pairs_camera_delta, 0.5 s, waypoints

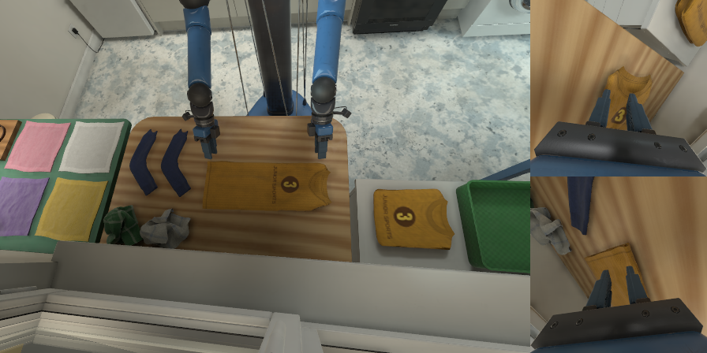R -209 -90 914, 2 78 62, 34 -59 73, 29. L 200 -87 861, 10 78 61, 9 61 -79, 31. Base. Camera 1028, -12 -32 -94

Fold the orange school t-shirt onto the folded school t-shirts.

R: position x=+26 y=+13 z=-48 rotation rx=+12.2 ry=+15.2 rz=+13.5 grip=+10 | L: position x=-27 y=-9 z=-34 rotation rx=+9.4 ry=-14.8 rz=-16.3 grip=+8 | base forward=+0 left=+0 turn_left=+0.0
